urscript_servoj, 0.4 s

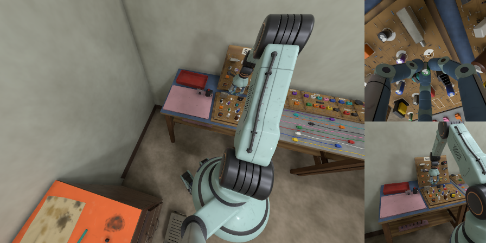R joints 51 45 86 9 45 50, 337 -445 78, 0 1 -100, -29 -96 -1, 8, tips 0 -11 146, 12 7 146, -10 6 146. Torso joints 268. Base. Head -32 61. Camera 28 175 728, 41 -26 -87, -53 -85 0
servoj([0.8884, 0.7807, 1.5060, 0.1643, 0.7780, 0.8682])
rq_move(241)
set_thumb([0.000, -0.011, 0.146])
set_index([0.012, 0.007, 0.146])
set_middle([-0.010, 0.006, 0.146])
set_torso([0.268])
set_base([0.000, 0.000, 0.0000])
set_head([-0.5569, 1.0650])

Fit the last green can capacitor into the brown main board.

servoj([0.9028, 0.8496, 1.4831, 0.1665, 0.7313, 0.8473])
rq_move(255)
set_thumb([0.000, -0.004, 0.142])
set_index([0.002, 0.001, 0.140])
set_middle([0.001, -0.001, 0.140])
set_head([-0.5567, 1.0630])
